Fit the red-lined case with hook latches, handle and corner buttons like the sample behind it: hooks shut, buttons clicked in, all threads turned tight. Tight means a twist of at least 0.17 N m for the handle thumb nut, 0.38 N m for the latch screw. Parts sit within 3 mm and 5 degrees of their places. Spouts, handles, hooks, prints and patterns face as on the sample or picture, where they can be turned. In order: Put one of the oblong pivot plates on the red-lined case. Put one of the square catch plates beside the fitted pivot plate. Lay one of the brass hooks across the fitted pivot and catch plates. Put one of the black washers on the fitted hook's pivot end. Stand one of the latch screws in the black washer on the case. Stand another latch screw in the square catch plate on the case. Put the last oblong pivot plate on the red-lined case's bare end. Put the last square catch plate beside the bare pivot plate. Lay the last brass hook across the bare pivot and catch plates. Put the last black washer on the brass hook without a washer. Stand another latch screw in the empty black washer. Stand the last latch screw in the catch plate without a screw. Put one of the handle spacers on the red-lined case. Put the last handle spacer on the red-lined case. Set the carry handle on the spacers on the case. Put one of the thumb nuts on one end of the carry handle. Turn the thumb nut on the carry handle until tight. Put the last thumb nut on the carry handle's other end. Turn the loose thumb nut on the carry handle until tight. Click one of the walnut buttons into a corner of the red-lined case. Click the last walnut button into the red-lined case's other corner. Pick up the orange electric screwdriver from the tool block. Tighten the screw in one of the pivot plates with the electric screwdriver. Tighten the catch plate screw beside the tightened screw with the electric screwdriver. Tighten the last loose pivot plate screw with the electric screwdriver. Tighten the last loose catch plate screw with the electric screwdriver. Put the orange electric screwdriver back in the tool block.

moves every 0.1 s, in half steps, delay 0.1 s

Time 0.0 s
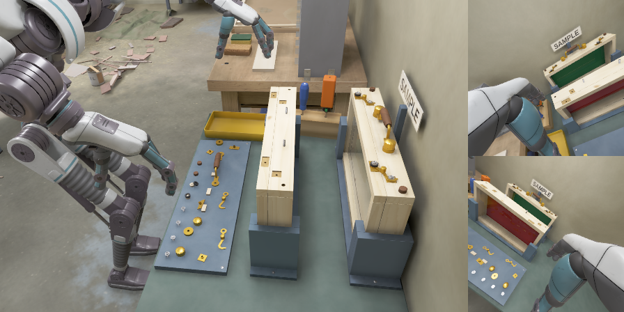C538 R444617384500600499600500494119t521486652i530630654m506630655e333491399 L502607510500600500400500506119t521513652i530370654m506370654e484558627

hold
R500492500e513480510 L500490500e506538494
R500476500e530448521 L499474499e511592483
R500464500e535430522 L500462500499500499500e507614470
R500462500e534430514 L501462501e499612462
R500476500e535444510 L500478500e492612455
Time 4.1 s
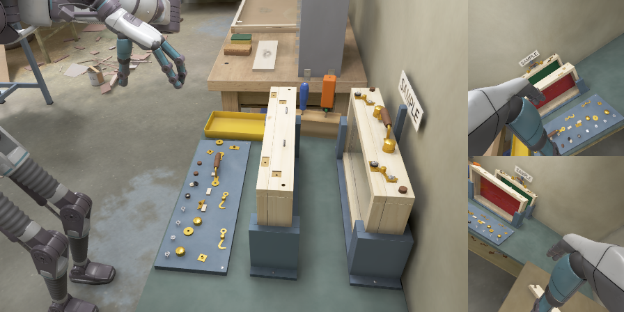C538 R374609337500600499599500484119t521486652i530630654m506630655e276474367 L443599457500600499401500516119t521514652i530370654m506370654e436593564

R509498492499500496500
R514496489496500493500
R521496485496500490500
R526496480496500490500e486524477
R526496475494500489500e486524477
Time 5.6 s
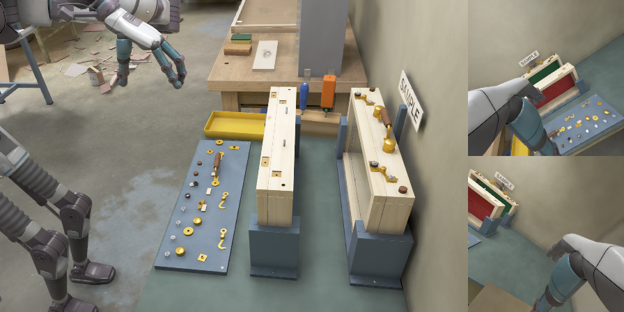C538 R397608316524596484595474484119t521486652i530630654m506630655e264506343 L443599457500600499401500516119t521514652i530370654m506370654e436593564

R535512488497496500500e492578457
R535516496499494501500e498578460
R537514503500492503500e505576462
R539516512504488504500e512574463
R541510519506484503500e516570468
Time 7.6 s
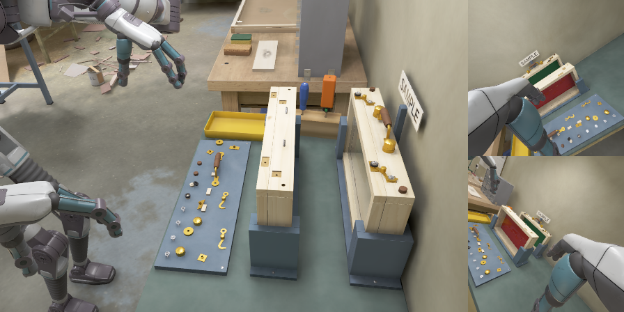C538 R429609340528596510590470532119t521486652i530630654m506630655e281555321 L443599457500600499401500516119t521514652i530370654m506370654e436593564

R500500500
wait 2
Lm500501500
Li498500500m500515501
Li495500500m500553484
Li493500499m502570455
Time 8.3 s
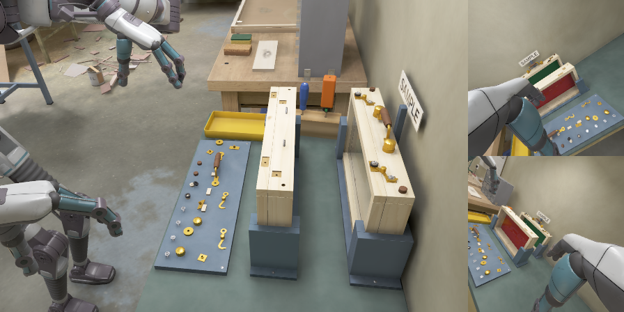C538 R429609340528596510590470532119t521486652i530630654m506630655e281555321 L443599457500600499401500516112t521514652i528371654m506392653e436593564

Li494500499m503554446
Lm502523460
Lm501505483
Lm500502492
Lm500500495
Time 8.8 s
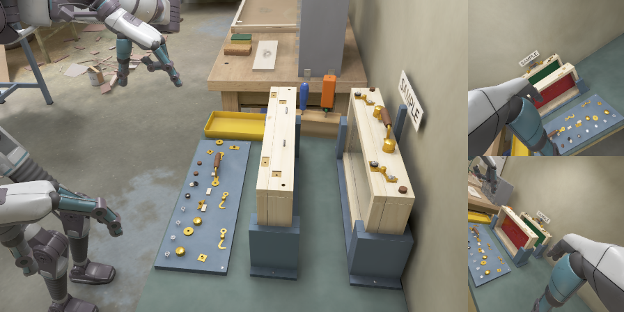C538 R429609340528596510590470532119t521486652i530630654m506630655e281555321 L443599457500600499401500516085t521514652i522371653m508446596e436593564

hold
hold
hold
L508514511500492500500t500499500i500508502e498488518
L518532524500484500500t500495501i500512502e498474538
L529548538500474500500t500492501i500514501e497458554
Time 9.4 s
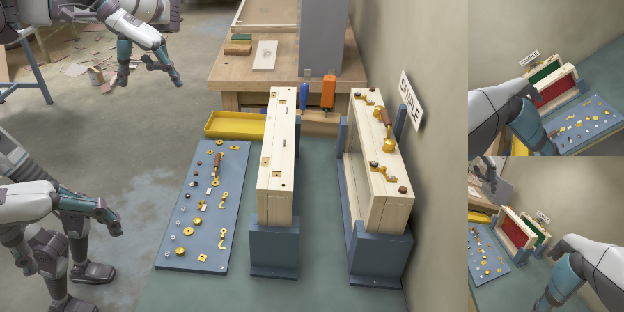C538 R429609340528595510590470532119t521486652i530630654m506630655e281555321 L445601458500600499401500512082t522513652i522375654m508446593e436590568

L538560550500468500500t500490501i500512500e495446561
L542562554500464500500t500490500i500510500e492436561
L541566556500464500500t499490500i499510499e491438551
L541564553500464500500t500490500i500511493e493438541
L539568554500464500500t500489500i501511488e494440531
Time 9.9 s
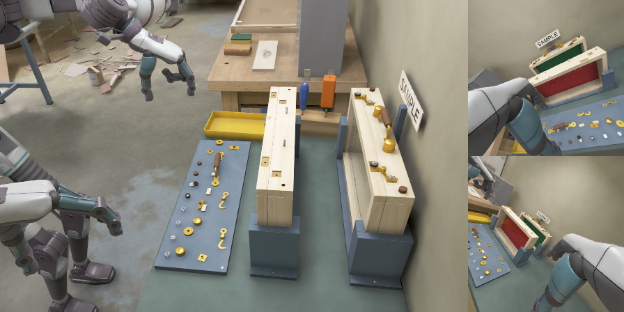C538 R429608340528595510590470532119t521486652i530630654m506630655e281555321 L455618472500600500402500481057t521498653i521395654m508446593e434574582

L542564554500464500500t501490497i503509484e494446523
L542564554500464500500t501489491i503508488e494480517
L539564554500464500500t502489483i502509493e496496513
L539568554500464500500t501491483i501509498e497500508
L542562551501464499500t501492489i501506499e497510506
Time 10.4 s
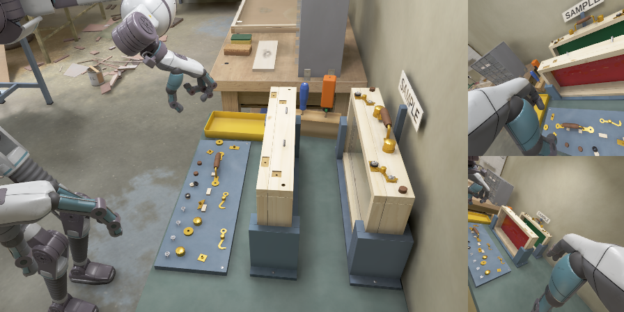C538 R429609340528596510590470532119t521486652i530630654m506630655e281555321 L465636487500600499414500449030t524479641i525412635m508446593e433568586

L541564553501464499500t500491496i500504500e496530507
L539568554500464500500t500494500i500501500e496538507
L539568554500464500500t500498501i501505498m500500498
L541566553501464499500t500501499i500501500m500500499
L538566550501464499500t500498499
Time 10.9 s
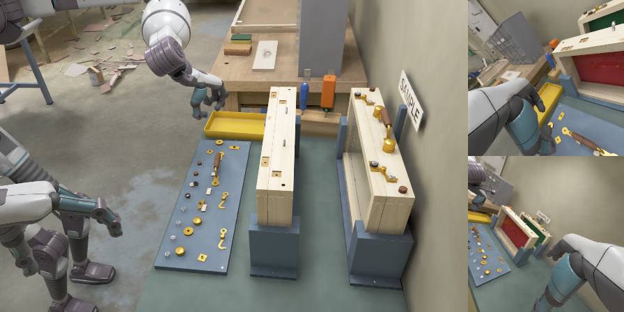C538 R429609340528596510590470532119t521486652i530630654m506630655e281555321 L476653501500600499436499423018t524471634i526419634m508446592e431578588

L534570546500464500500t500495498i500502500e497538494
L531572540500464500500t501489496i501509496m500500497e497538489
L524578530501464499500t500499500i500499500m500500501e500544480
L514584520501466499500t500501501e502552473
L507586510501472499500e500554472
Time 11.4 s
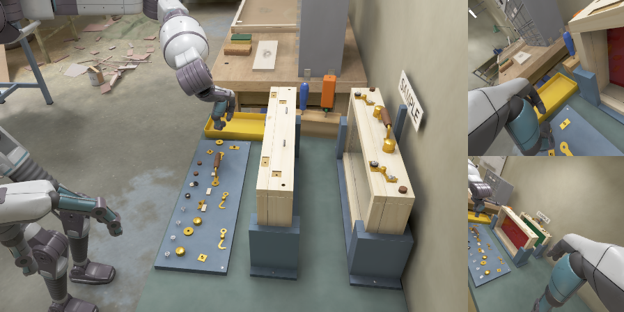C538 R429609340528596510590470532119t521486652i530630654m506630655e281555321 L484674512500600500465499406010t524464632i526421634m508446592e431590585

L504578501501480499500e499546473
L500562500500490500500e497534480
L499540499i500499500
L500516500
hold
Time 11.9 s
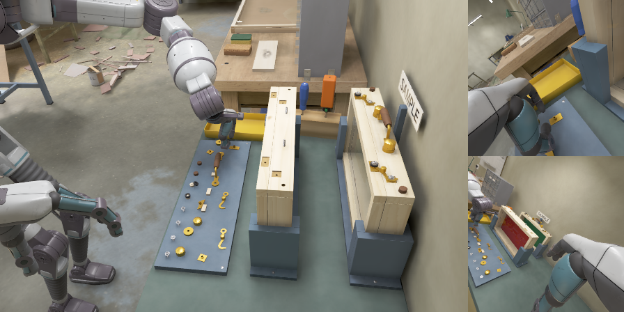C538 R430608340528596510590470532119t521486652i530630654m506630655e281555321 L485690513500600500477500403015t524467633i526417635m508446593e430598580

hold
hold
L504502499
L509502497
L510502496
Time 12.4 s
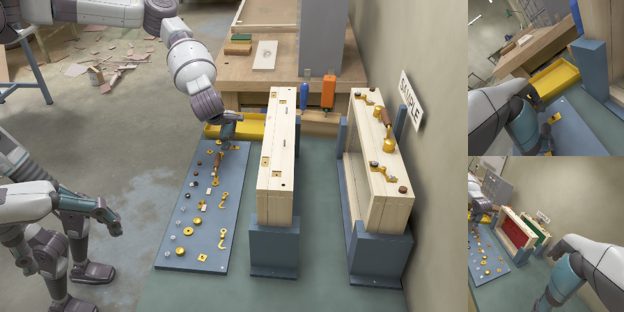C538 R429609340528596510590470532119t521486652i530630654m506630655e281555321 L486690512500600500477500403015t524467633i526417635m508446593e431598580

L510502496
L510502496
L509502497
L509504497
L509506497
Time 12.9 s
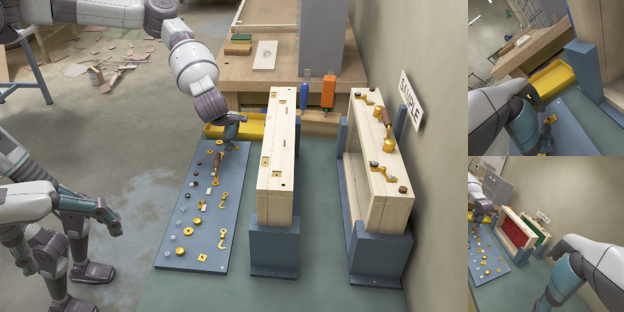C538 R429609340528596510590470532119t521486652i530630654m506630655e281555321 L488691512500600500477500403015t524467633i526417635m508446593e431599578

L507508499
L503510500
L500510500
L500510500
L500510500
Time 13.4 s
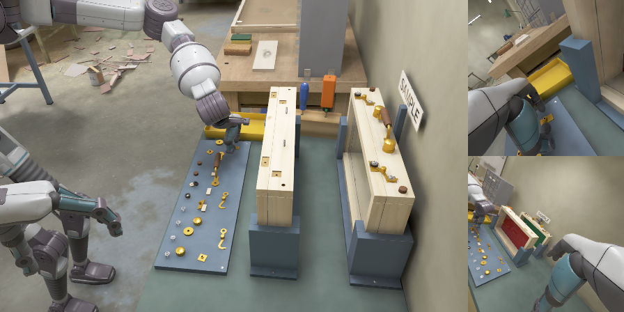C538 R429609340528596510590470532119t521486652i530630654m506630655e281555321 L489694511500600500477500403015t524467633i526417635m508446593e431600577

L500510500
L500510500
L500510500
L500512500e501500496
L500510500
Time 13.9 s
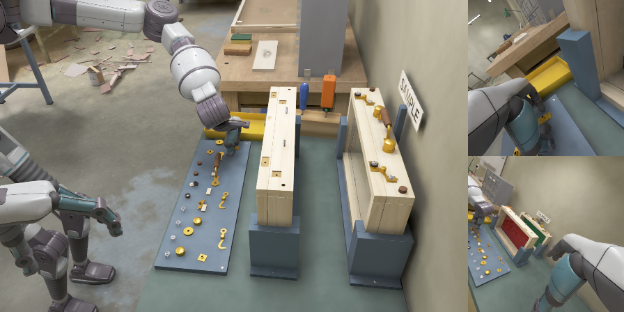C538 R429609340528596510590470532119t521486652i530630654m506630655e281555321 L489696512500600500477500403015t524467633i526417634m508446593e431601576

L500498500
hold
L501500499i500500501
hold
hold
hold
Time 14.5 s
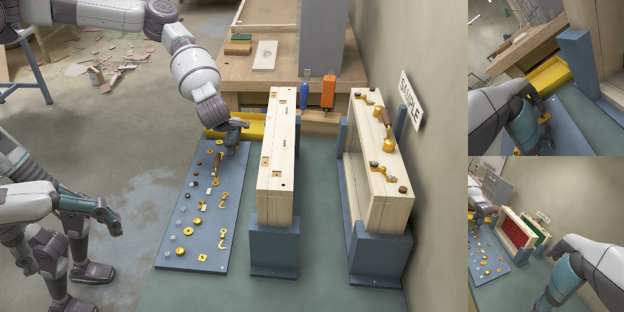C538 R429609340528596510590470532119t521486652i530630654m506630655e281555321 L489696511500600500477500403015t524467633i526417635m508446593e431601576

L500496506t500499500i500502500
L498492510t500495500i500505500
L499492507i500505500
Li500505500
Li501505500
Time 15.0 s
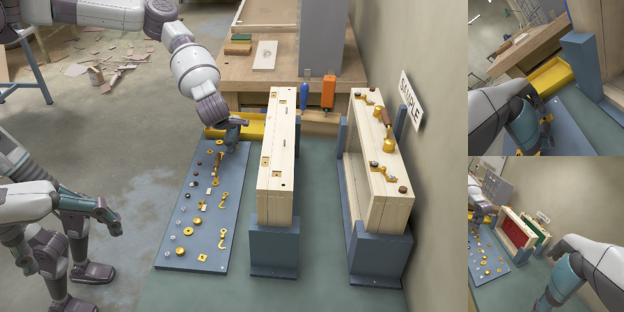C538 R429608340528596510590470532119t521486652i530630654m506630655e281555321 L489695513500600500477500403008t524462633i526422635m508446593e431600577

Lt500499500i501505500
Lt500499500i501505500
Lt500497500i500505500
Lt500496500i500505500
Lt500496500i500505500
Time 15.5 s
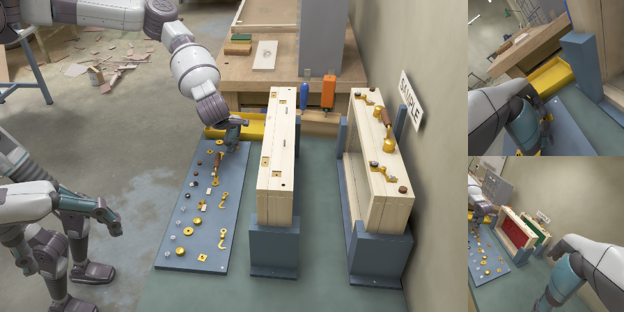C538 R429609340528596510590470532119t521486652i530630654m506630655e281555321 L489695513500600500477500403000t524458633i527430636m508446593e431600577

Lt500496500i501505500
Lt500496500i501504500
Lt500496500
Lt500499499i500502499m500500499
Lt500498498i500504497m500500497
Lt501496497i501506496m500501496
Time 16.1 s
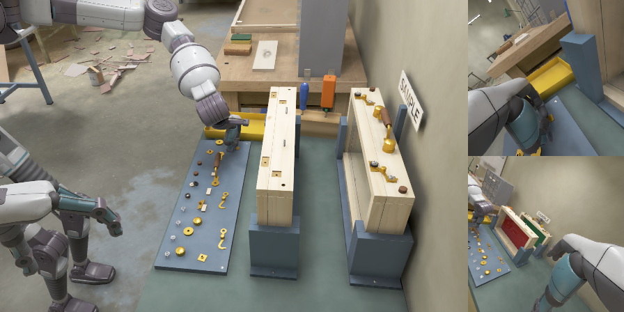C538 R429609340528596510590470532119t521486652i530630654m506630655e281555321 L489695513500600500477500403000t524456633i528433636m508446593e431600577

Li501505497m500500496
Lt501496499i501504498m500500496
Lt500498500i500503499m500500496
Lm500500496
Lm500500497
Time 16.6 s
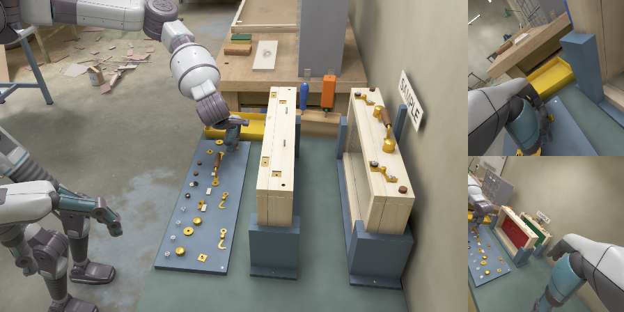C538 R429609340528596510590470532119t521486652i530630654m506630655e281555321 L489695513500600500477500403000t524456633i528434636m508446586e431600577

Lm500499498
hold
hold
L500496500
L500490500
L501480501
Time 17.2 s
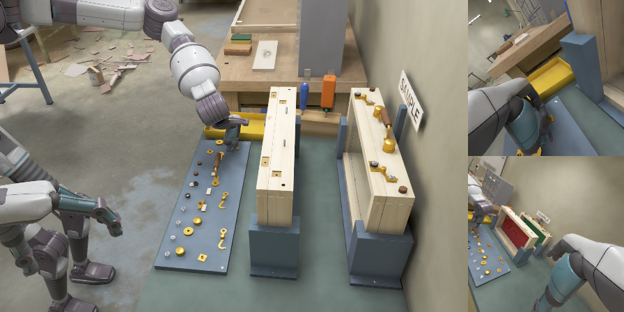C538 R429609340528596510590470532119t521486652i530630654m506630655e281555321 L489693513500600500477500403000t524456633i528434636m508445583e431600578

L501470501
L500448500500504500500
L499428499500510500500
L500414497500522500500e503448528
L500412497500532500500t501496498i501504498e501442533
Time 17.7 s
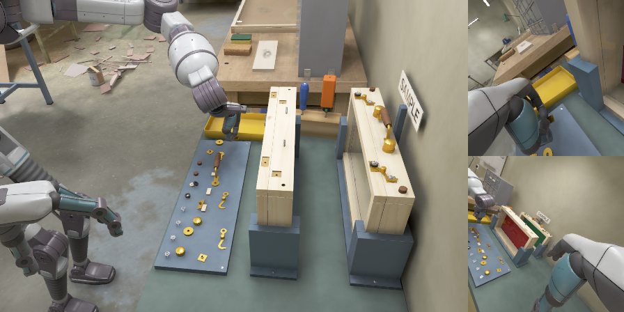C538 R430609340528595510590470532119t521486652i530630654m506630655e281555321 L489678512500600500469500405000t524456633i528434636m508445583e431592583

L500412494500536500500m500500499e500442531
L499414493501536501500t501495498m500500498e497446531
L499414487501536501500i501505497m500499497e495446530
L497416486500534500500t501494498i501506497m500499497e494448528
L496416484499536501500t501494497e491450528
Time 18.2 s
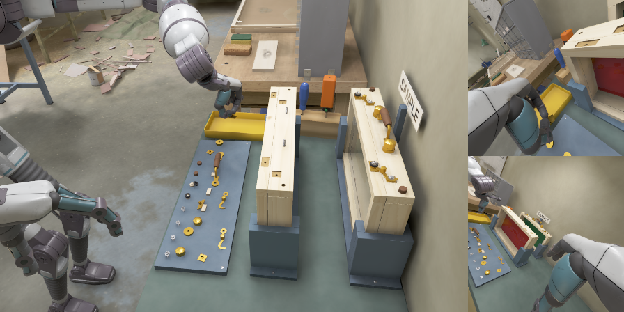C538 R430609340528595510590470532119t521486652i530630654m506630655e281555321 L489655510501600500439501420000t524456633i528434636m508444580e430577591

L497414486499536501500m500500498e490450530
L500416486500536500500e490452527
L502422484500536500500e488456525
L509424483499536501500t501496498i501504497e488458523
L514434483499534501500t500496498e490464518
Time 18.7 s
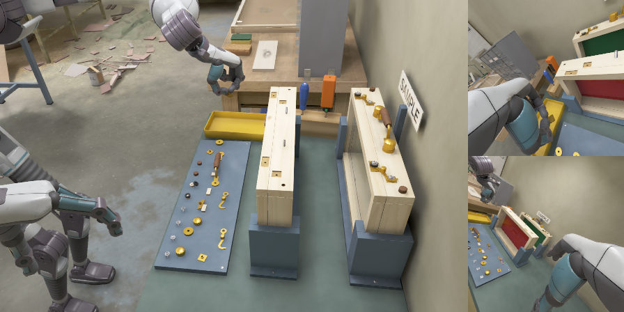C538 R429609340528595510590470532119t521486652i530630654m506630655e281555321 L489631505500600500414500448000t525456633i528434636m508444579e427564598

L523448483500536500500t500497499i500503498m500500502
L536456482500536500500m500501503
L545470481499536501500m500501503
L555482479499536501500t501496498i501504498
L567494479499536499500t501495498e503500494
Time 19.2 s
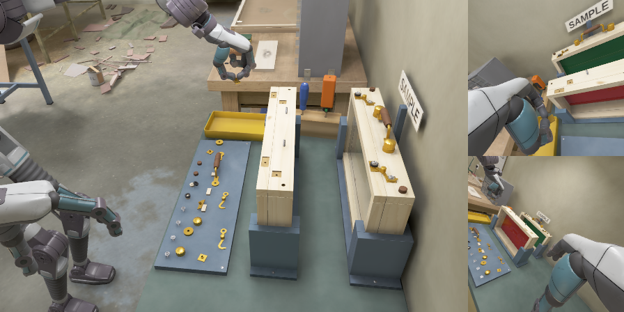C538 R429609340528596510590470532119t521486652i530630654m506630655e281555321 L499622501499600501403500476000t524456634i528434636m508445582e426560599

L575506477499536499500i501505497m500499499e506502489
L581514477497536500500t501494497m500499498e510512482
L579522478497534500500i501506497e513518476
L569528482499528499500m500500498e512520477
L554528486497522497500t500494497e509518483
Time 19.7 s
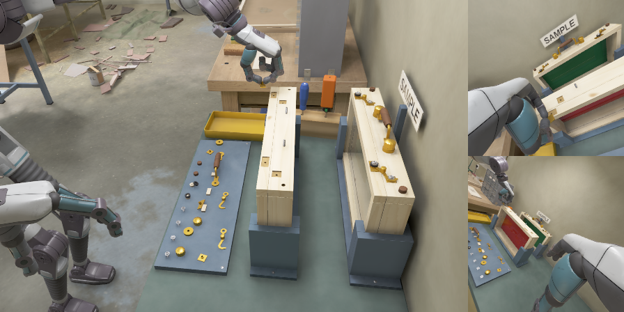C538 R430609340528596510590470532119t521486652i530630654m506630655e281555321 L519626495499600501400499508000t525456634i528434636m508444580e430562593

L531530492499514499500
L514524497499506499500
L504516499i501505497
L500512500t500496498i501504498
Lt500497498i500503498m500500502
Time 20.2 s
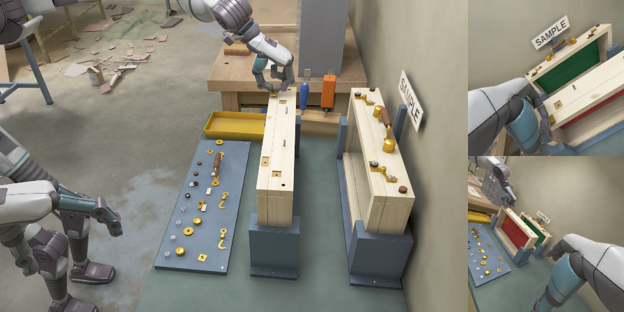C538 R429608340528596510590470532119t521486652i530630654m506630655e281555321 L523631494500600500401500514000t524456634i528434636m508444579e431565591

Lm500501503
Lm500501504
Lt500497499
hold
hold
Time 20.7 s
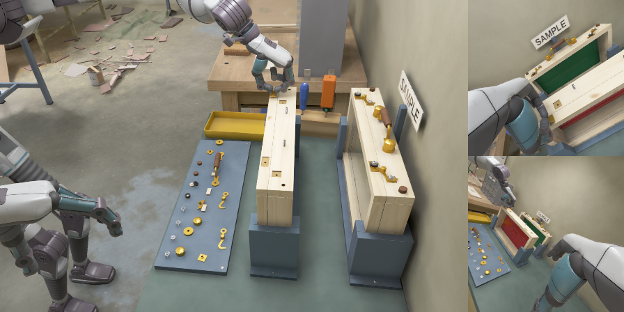C538 R429609340528596510590470532119t521486652i530630654m506630655e281555321 L523631494500600500401500514000t524456633i528434636m508446583e431566591

L501502501501504496500
L501502501504506490500
L500502503506506489500
L499500501506506489500
hold
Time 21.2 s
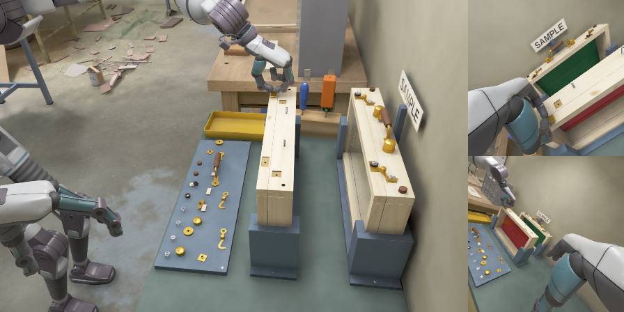C538 R429609340528596510590470532119t521486652i530630654m506630655e281555321 L524632494508600504402508519000t524456634i528434636m508446583e430566593

hold
hold
L500502500500498500500
L500502500500494500500
L500502500500494500500
L500502500500496500500
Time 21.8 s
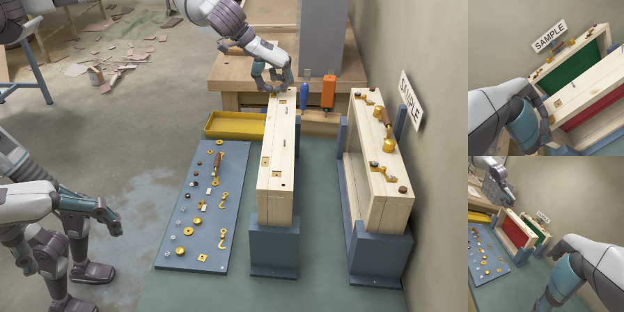C538 R429609340528596510590470532119t521486652i530630654m506630655e281555321 L524632494508600504402508516000t524456634i528434636m508446583e430566593

L500504500
L500504500
L500504500
L500504500
L500508500
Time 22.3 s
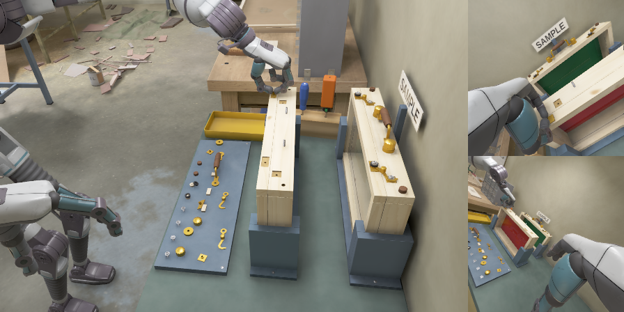C538 R429609340528595510590470532119t521486652i530630654m506630655e281555321 L524633494508600504402508516000t524456634i528434636m508446583e430567592

L500500500t501496498i501503498
Lm500500499
Li501504498
Lm500499499
hold
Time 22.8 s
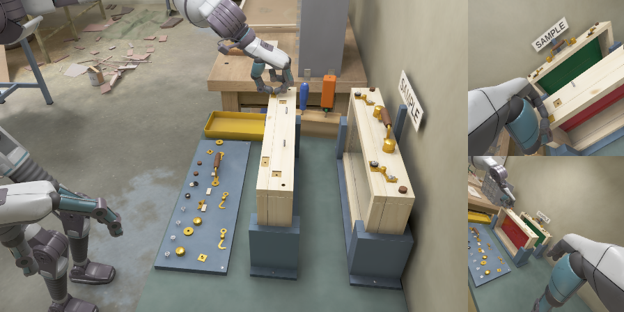C538 R430609340528596510590470532119t521486652i530630654m506630655e281555321 L524633494508600504402508516000t525456633i528434636m509445582e430567592

hold
L501500501i500503499
Lm500500501
L501500501500498500500
Lt500497499
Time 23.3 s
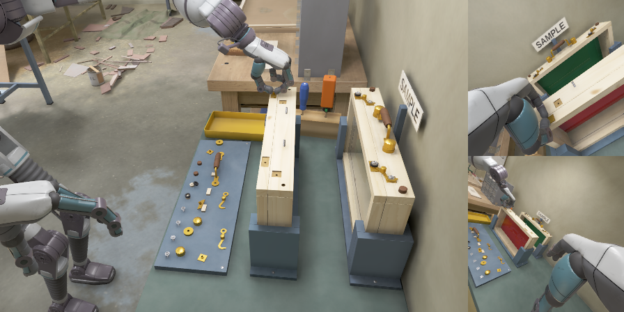C538 R429609340528596510590470532119t521486652i530630654m506630655e281555321 L524633495508600504401508515000t525456633i528434636m508445582e430567592

hold
hold
hold
L500502500
L500504500
hold
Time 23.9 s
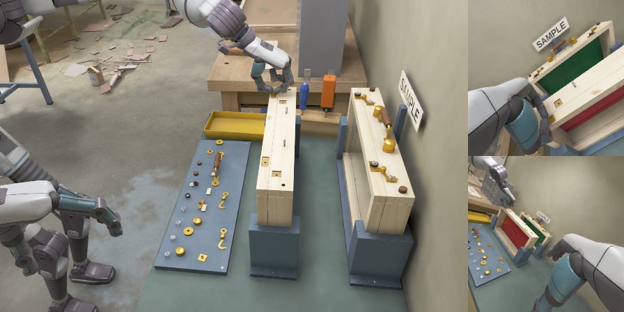C538 R429609340528596510590470532119t521486652i530630654m506630655e281555321 L524633495508600504401508515000t524456633i528434636m508445583e430567592

L500500500m500501501
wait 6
Lt500499499i500501499
Lt500501500i500499500
hold
Lt500501500i500499500
L499500501t500502500i499496500m500500502
Lt500505500i499492500m500500503
L500500500t500504500i499492499
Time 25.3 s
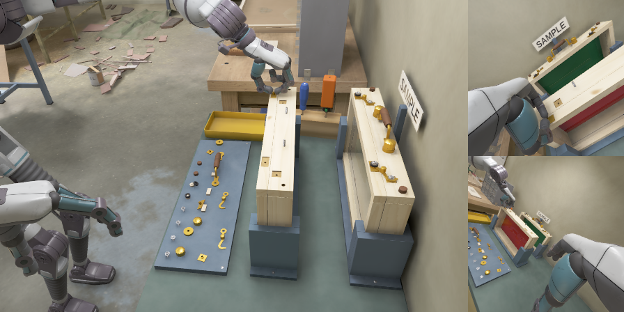C538 R429609340528596510590470532119t521486652i530630654m506630655e281555321 L524633495508600504401508515000t524457633i527431636m509446585e430567593

Lt500502500m500500503
Lt500499500m500500503
Lt500498500
Lm500500503
Lm500500503
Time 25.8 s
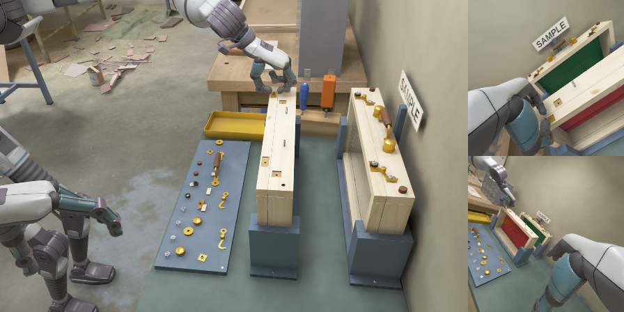C538 R429609340528596510590470532119t521486652i530630654m506630655e281555321 L524633495508600504401508515003t524459633i526425635m509446591e430567592

Li500501500
Lm500500502
hold
L500494500
L500484500
L500472500
L500462500
L484456504500502500500
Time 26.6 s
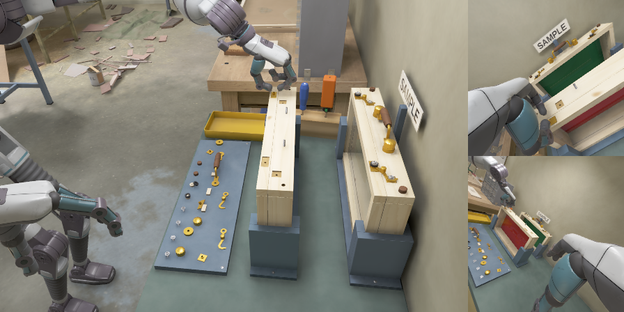C538 R429609340528596510590470532119t521486652i530630654m506630655e281555321 L524629495508600504401508515002t524459633i527425635m509446592e430565593

L463452508500504500500
L435460516500506503500e476474546
L412472522500508503500e468478556
L399486523500508503500e463488565
L397492523499508504500e461496563
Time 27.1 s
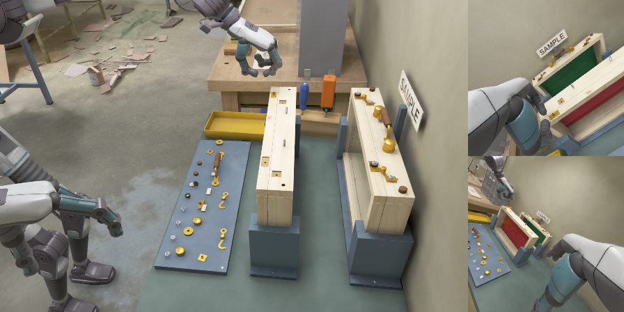C538 R429608340528595510590470532119t521486652i530630654m506630655e281555321 L505618498508600503402508521002t524459633i527425635m509446592e423560605

L397498523500508506500e463498556
L397496523500510506500e460496556
L398510525500510506500e458502555
L402528526500510506500e460514551
L421554525499512504500e461524546
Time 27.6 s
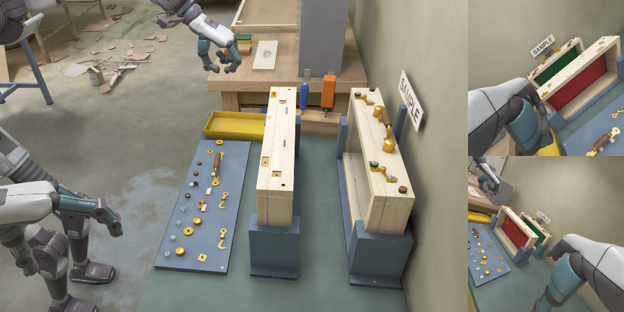C538 R429608340528595511590470532119t521486652i530630654m506630655e281555321 L480619504506600502404505528002t524459633i527425635m509446592e412561620

L445582524500512506500e470534535
L470596521500510506500e479538524
L489606517499510504500e484544515
L500608514499510504500e489544511
L503606514499510504500e493542504
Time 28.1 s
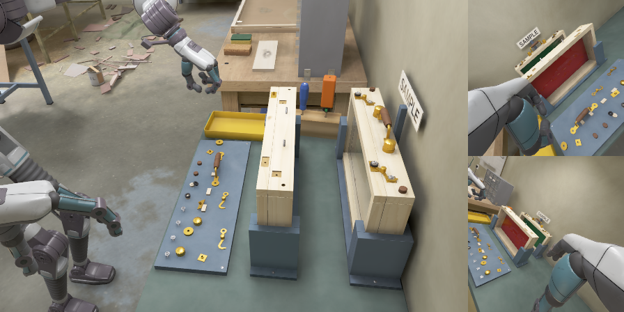C538 R430609340528595510590470532119t521486652i530630654m506630655e281555321 L470642509503600501407503538002t524459633i527425635m509446592e406571627

L501606513499508501500e496542501
L501606510499508501500e496542501
L501604507499508501500e499544496
L501606504499508501500e500542494
L500602503499508501500e503542489
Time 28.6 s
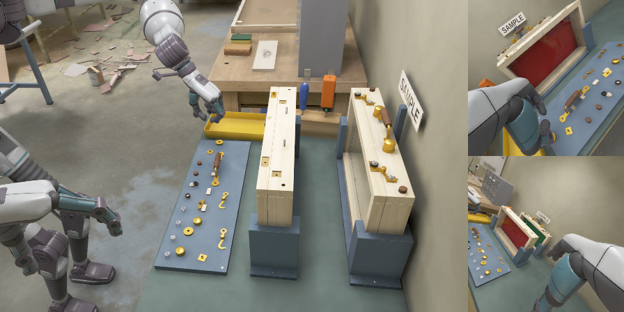C538 R429608340528596510590470532119t521486652i530630654m506630655e281555321 L470671512501600501411500545002t524459633i527425635m509446592e406583625

L499590501499506501500e503538489
L499568501
L500546500
L501522499
L500508500
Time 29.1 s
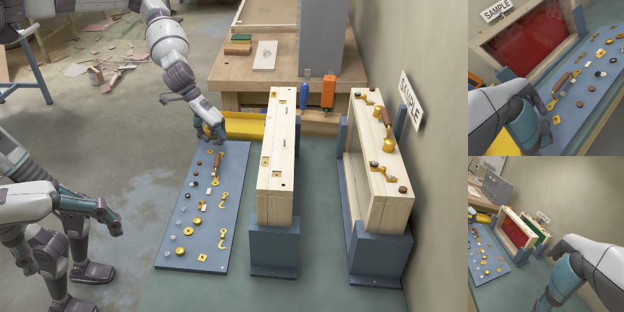C538 R429609340528596510590470532119t521486652i530630654m506630655e281555321 L470690512500600500412500548002t524459633i527425635m509446592e407590623

L500500500
hold
hold
L497502497
L496504496
L493506493
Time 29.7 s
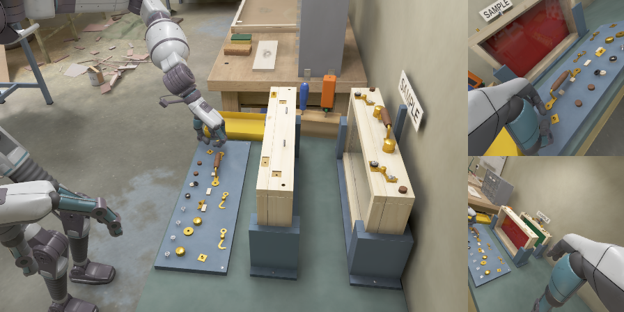C538 R429609340528596510590470532119t521486652i530630654m506630655e281555321 L470691512500600500412500548002t524459633i527425635m509446592e407591623

L493506493
L493506493
L493506493
L493506493
L494508494
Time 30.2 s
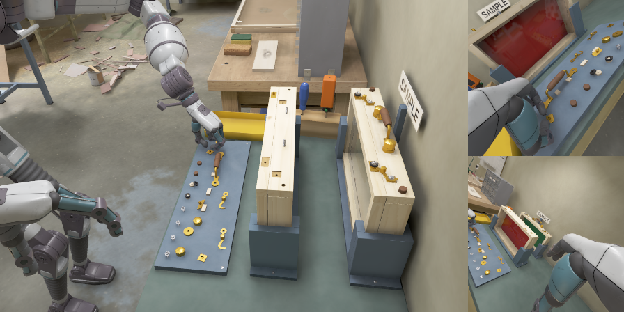C538 R429609340528596510590470532119t521486652i530630654m506630655e281555321 L468692510500600500412500548002t524459633i527425635m509446592e407593622

L496508496
L497510497
L499512499
L500512500
L500510500
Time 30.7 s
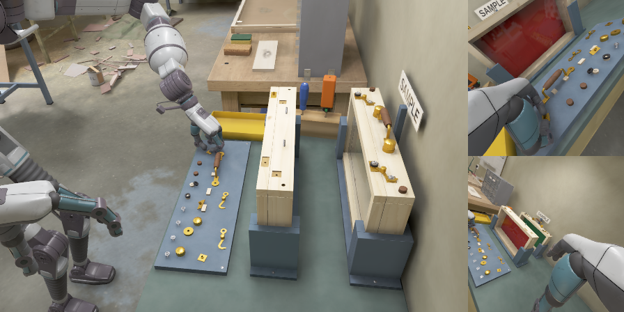C538 R429609340528596510590470532119t521486652i530630654m506630655e281555321 L467695509500600500412500548002t524459633i527426635m509446592e408594621

L500510500
L500500500
L499498501i500499501
Li500499501
hold
hold
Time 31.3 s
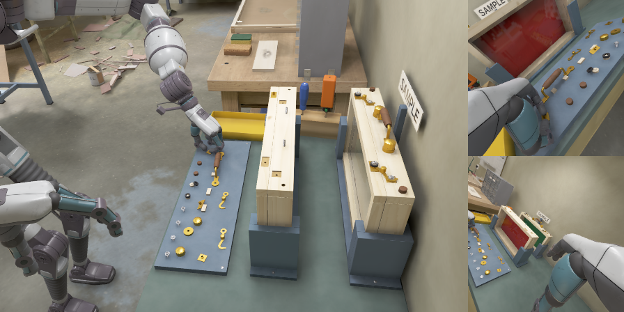C538 R429609340528596510590470532119t521486652i530630654m506630655e281555321 L467695509500600500412500548002t524458633i527425635m509446592e407595621

hold
L501500499t500498500i500502501
L504500499t500495500i500505500
L504500499
Lt500496500i501505500
L503500497t500496500i501505500
L504500499
